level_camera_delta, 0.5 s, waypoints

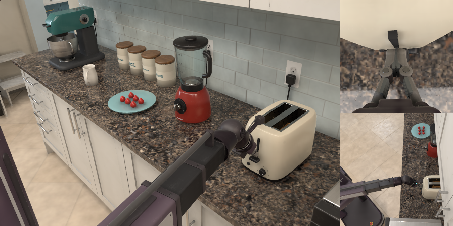R 242 674 863, 48 77 42, 65 1 -76, 0. Camera 783, -3 50 86, 100 6 0

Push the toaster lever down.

R501507500
